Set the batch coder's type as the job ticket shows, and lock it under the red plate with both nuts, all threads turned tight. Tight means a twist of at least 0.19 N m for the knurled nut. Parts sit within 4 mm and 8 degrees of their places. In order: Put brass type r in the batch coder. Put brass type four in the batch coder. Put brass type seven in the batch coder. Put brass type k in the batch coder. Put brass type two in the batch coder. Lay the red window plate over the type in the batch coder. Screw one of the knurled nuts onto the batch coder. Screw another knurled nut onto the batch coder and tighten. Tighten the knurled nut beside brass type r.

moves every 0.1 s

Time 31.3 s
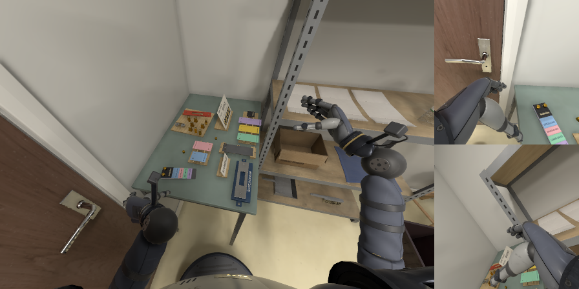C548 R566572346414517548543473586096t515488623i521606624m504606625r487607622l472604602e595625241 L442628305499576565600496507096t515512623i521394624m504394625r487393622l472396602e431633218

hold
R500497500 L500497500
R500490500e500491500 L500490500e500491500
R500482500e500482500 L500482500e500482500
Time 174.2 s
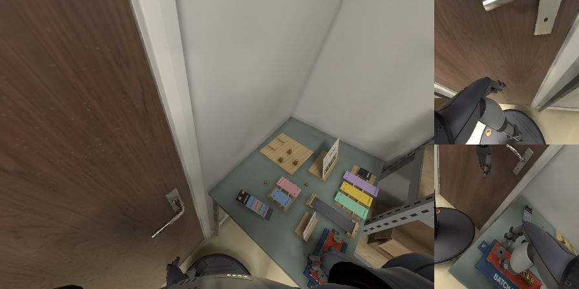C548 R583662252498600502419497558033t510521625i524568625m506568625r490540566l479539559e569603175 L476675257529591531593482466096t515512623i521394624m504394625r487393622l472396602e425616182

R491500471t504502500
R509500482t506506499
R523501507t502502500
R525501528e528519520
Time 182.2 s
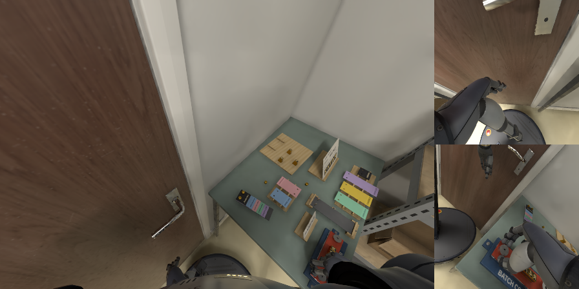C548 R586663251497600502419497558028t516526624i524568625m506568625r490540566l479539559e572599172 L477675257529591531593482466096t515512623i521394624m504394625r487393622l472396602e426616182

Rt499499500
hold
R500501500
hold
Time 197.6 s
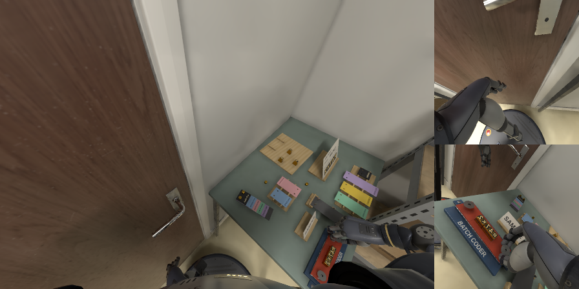C548 R612663277497600501410496543018t516531623i523563624m506565625r490540564l479539558e608603199 L477675257529591531593482466096t515512623i521394624m504394625r487393622l472396602e426616182

R499499501500509500500t501518494i499492498m500488496r500500497l501500497
R499500501500515500500r500500497
R500500501501518499500t502519494i499492498r500500497l500500498
R500500501501518499500t502521492i499492497m499487495r500500497l500500498
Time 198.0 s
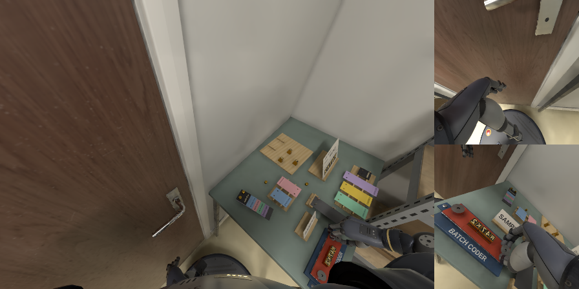C548 R612663277497600502422497563017t515531624i524562625m507565625r490540560l479539555e603604195 L477675257529591531593482466096t515512623i521394624m504394625r487393622l472396602e426616182

R501501501500518500500l500500498
R501501501500518500500t503524491i498491497m498486494r500501497l500501498
R501500501500518500500t504527489i498489496m498484493
R501500501500518500500l500501499
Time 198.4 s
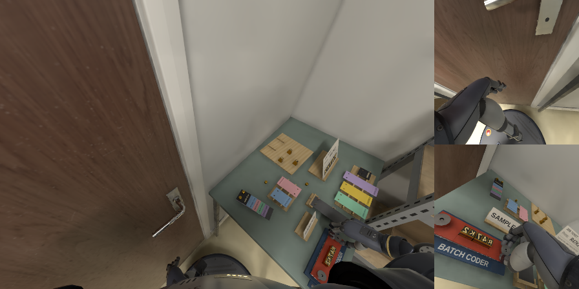C548 R612663277497600503442496581017t514531623i524561624m506565625r491541557l479540552e596606190 L477675257529591531593482466096t515512623i521394624m504394625r487393622l472396602e426616182

R502500501500518500500r499501499l500501499
R502500501500518499500m500484493
R502500501500518499500
R502500501500518500500r500502499l500501499
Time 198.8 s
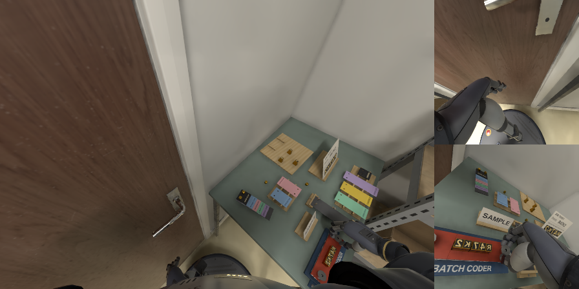C548 R612663277498600503462497592016t513531623i524561624m507565625r490541557l478541552e588608186 L477675257529591531592482466096t515512623i521394624m504394625r487393622l472396602e426616182

R502500500500518500500
R503500500500518499500
R503500500500518499500t508527489m498482493
R503500500500516499500
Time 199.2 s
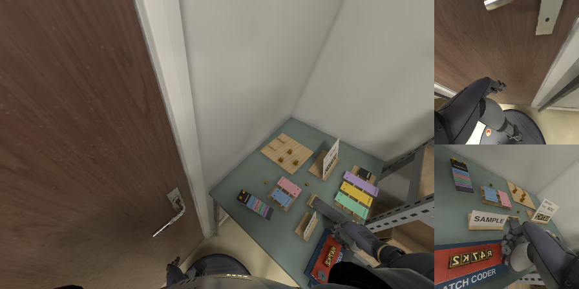C548 R612663277499600504490496599016t511532623i524560624m507566626r490543556l478542551e579610184 L477675257529591531592482466096t515512623i521394624m504394625r487393622l472396602e426616182

R504500500500510499500
Rt510527489m499481492
R503500500500501500500
hold
hold
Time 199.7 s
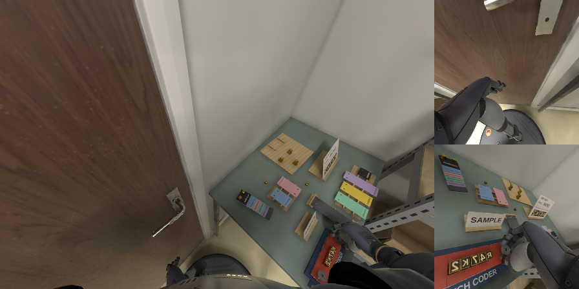C548 R612663277499600504496496600016t512532623i525561624m505565626r490543556l478542551e575612184 L477675257529591531592482466096t515512623i521394624m504394625r487393622l472396602e426616182

R500500500500500500500t511527489i497489496m501483492
hold
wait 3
Rt506516495i498494498m499490496
Rt501501500i500499500m500499500
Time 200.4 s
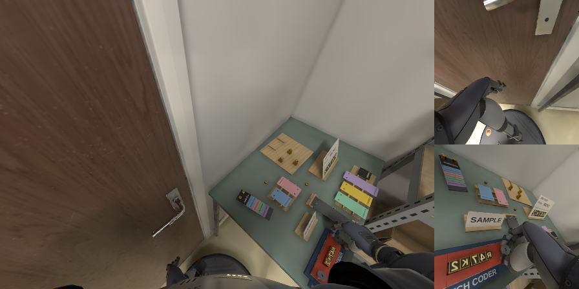C548 R612663277500600504495496600016t513532623i525561624m506565626r490543556l478542551e575612184 L477675257529591531593482466096t515512623i521394624m504394625r487393622l472396602e426616182

Rt500499500i500501500m500501500
Rt501497500i500503500m501502500
Rt501497500i500504500m500503500
Rt501494500i500506500m500505499r500499502l500499501
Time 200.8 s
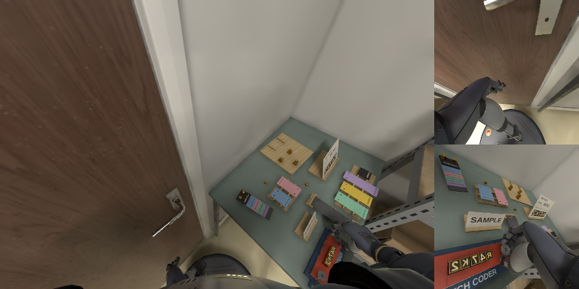C548 R612663277499600504495496600022t513529623i525564624m506568626r490543556l478542551e575612184 L477675257529591531593482466096t515512623i521394624m504394625r487393622l472396602e426616182

Rt501495500i499507500r500498504l500498504
R500500500t502496501i499505501m500501500r500499503l501497504
Ri499502501m500499500r500499506l501499505
Ri499500501r500499505
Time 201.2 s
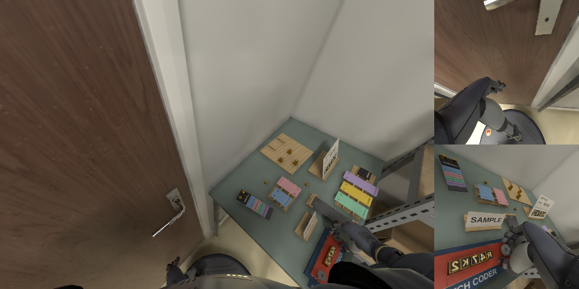C548 R612663277499600504496496600032t514524624i525570625m506571626r490541559l478539554e575612184 L477675257529591531593482466096t515512623i521394624m504394625r487393622l472396602e426616182

Rr500500504l500500503
Rr500500502l500499502
Rr500500502l500500502
R501500500500497500500
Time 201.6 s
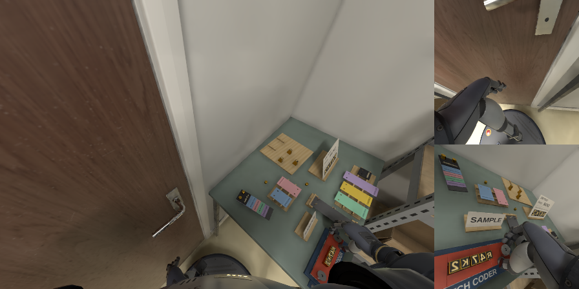C548 R612663277499600504496496600032t515523624i524570626m506570625r490541564l478539558e575612184 L477675257529591531593482466096t515512623i521394624m504394625r487393622l472396602e426616182

R502500500500491500500
R501500500499484500500l501500501
R501500500500477500500r500500501
R501500500500472500500
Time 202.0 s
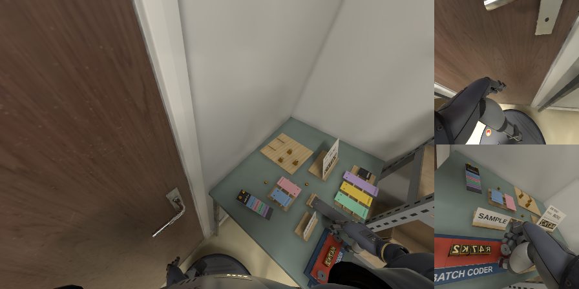C548 R613663277499600503467496594032t515523624i524570626m506570625r490541566l479539560e585608185 L477675257529591531593482466096t515512623i521394624m504394625r487393622l472396602e426616182

R500499500500470500500
R500499500500469500500
R500500500500469500500e530494518
R500500501500471500500
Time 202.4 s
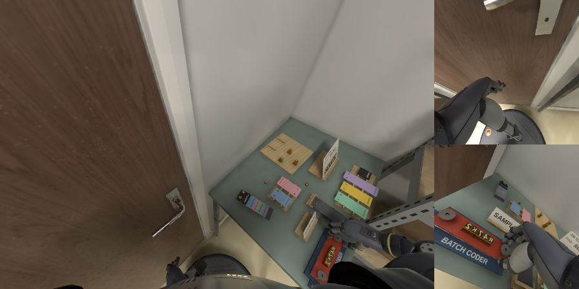C548 R613663277498600502432497573032t515523624i524570626m506570625r490541566l479539560e599604191 L477675257529591531592482466096t515512623i521394624m504394625r487393622l472396602e426616182

R499499501500474500500
R500499500500478500500
R500500500500484500500
R500500500500490500500
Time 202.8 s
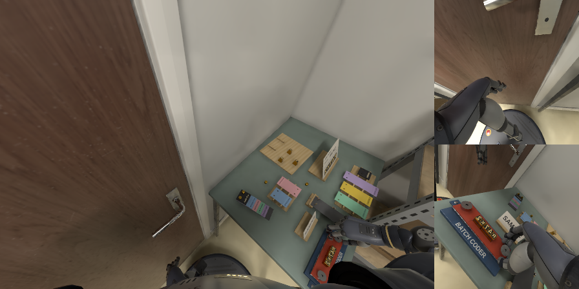C548 R612663277497600502411497545032t515523624i524570626m506570625r490541566l479539560e608602197 L477675257529591531593482466096t515512623i521394624m504394625r487393622l472396602e426616182

hold
hold
hold
R500500501
R500500502
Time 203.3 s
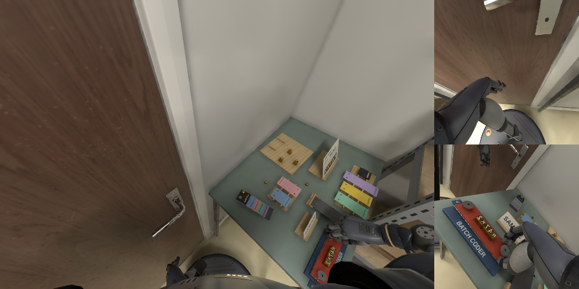C548 R613663277497600502410496544032t515523624i524570626m506570625r490541566l479539560e609601198 L477675257529591531593482466096t515512623i521394624m504394625r487393622l472396602e426616182

R500500502
hold
R500500500500499500500
hold
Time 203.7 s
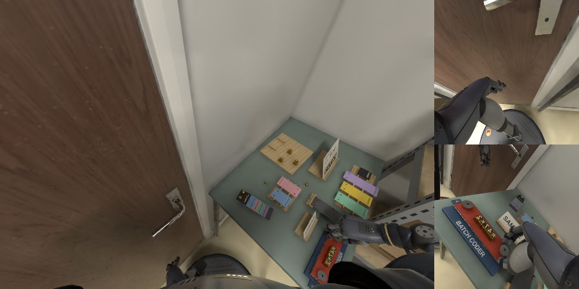C548 R613663278497600502410496543032t515523624i524570626m506570625r490541566l479539560e609601199 L477675257529591531593482466096t515512623i521394624m504394625r487393622l472396602e426616182

hold
Rt500505500i500495500m500496500
Rt500511500i500494500m500489500
Rt500505500i500494500
Rt501500500i500494500m500495500
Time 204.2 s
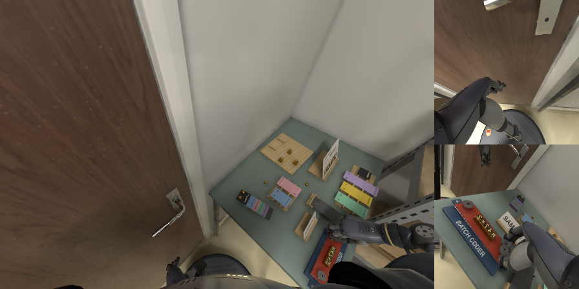C548 R613663278497600502410496543021t515528625i524565626m506564626r490541566l479539560e609601199 L477675257529591531593482466096t515512623i521394624m504394625r487393622l472396602e426616182

R499500500t501507498i499497499m500497498
Rt502520494i499492497m500492496r500500497l500500498
Rt503531489i498488496m499487494
Rt503530489i498488496l501500497
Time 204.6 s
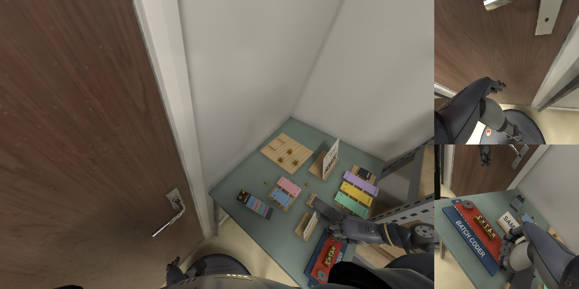C548 R612663278497600502410497543018t515529624i524562625m506563625r490541564l479539558e609601199 L477675257529591531593482466096t515512623i521394624m504394625r487393622l472396602e426616182

R499499500500502500500t502523492i498491497m500489495r500500497l501500497
R499500500500507500500
R499500500500513500500t502523492i499490497r500500497l500500498
R500500500500516500500r500500497l500500498
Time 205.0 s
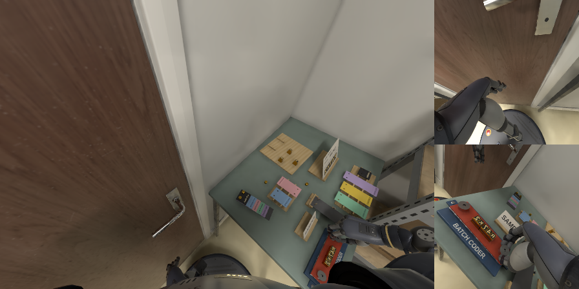C548 R612663278497600502415496552018t514530624i524562625m507563625r490540561l479539555e607602196 L477675257529591531593482466096t515512623i521394624m504394625r487393622l472396602e426616182

R500500500500517500500t504527490i498489496m499487494l500500498
R500501501500517500500t506529488i497488495m499484493r500500497l500501498
R500500501500517500500t507531487l500501498
R501500501500517500500t509530488r499501498
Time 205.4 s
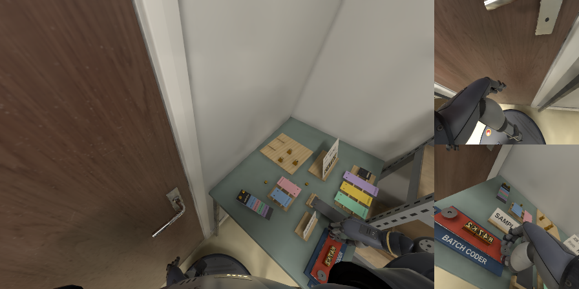C548 R612663278497600502428496570017t510531624i524561625m507563625r491540559l479540553e600604192 L477675257529591531593482466096t515512623i521394624m504394625r487393622l472396602e426616182

R501500501500517500500t511530488m498483492l500501499
R501500502500517499500
R502500502500517499500t514529488i497489496r500501499l500501499
R502500502501517500500
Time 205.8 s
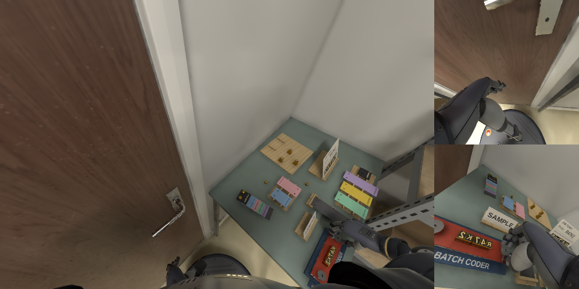C548 R613663278498600503451497587015t507532623i524561625m505563625r490541557l478541552e593606188 L477675257529591531593482466096t515512623i521394624m504394625r487393622l472396602e426616182

R501500501500517500500t516528489m500485493r500501499
R499499500500517499500
R499500499500517500500
R498500499500517500500t516527489i497486495m500488495r500501499
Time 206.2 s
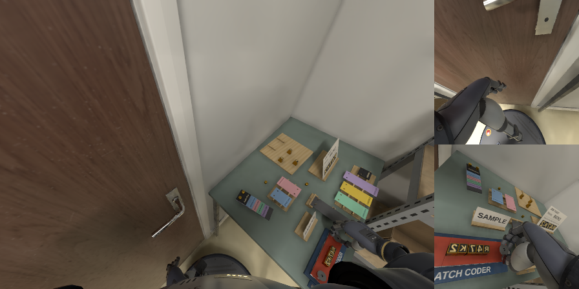C548 R613663278499600503474496596014t508533623i524563625m506560624r490542556l478541551e585608185 L477675257529591531593482466096t515512623i521394624m504394625r487393622l472396602e426616182

R497499499500516500500
R498499499500510500500t518525490m500490495
R498500499500504500500
Rt520524490i497487495m500490495
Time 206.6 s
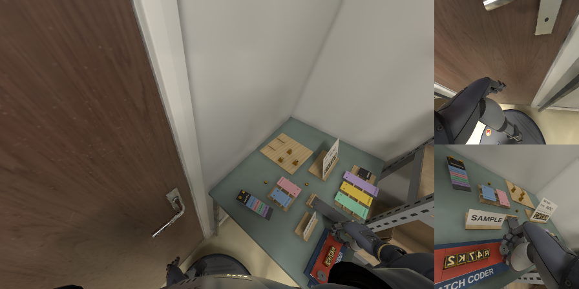C548 R613663278500600504488496599013t508533623i525563625m506560624r490543556l478541551e580610184 L477675257529591531593482466096t515512623i521394624m504394625r487393622l472396602e426616182

Rt520524491m500491496
R499500500500500500500t520523491i496486495
Rt519523491
hold
